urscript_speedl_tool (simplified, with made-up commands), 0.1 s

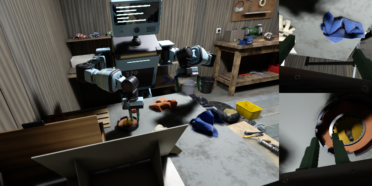R -60 510 776, 4 100 0, -100 4 6, 25. L 249 385 840, 3 85 -52, 100 1 7, 110. Base. Camera 558, -3 42 91, 100 7 0

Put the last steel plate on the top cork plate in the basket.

right: speedl(in_tool([0.000, -0.003, -0.090, 0.00, 0.00, 0.00]), a=5)
right: rq_move(197)
left: speedl(in_tool([0.000, 0.000, 0.000, 0.00, 0.00, 0.00]), a=5)
left: rq_move(0)
set_base([0.000, 0.000, 0.00])
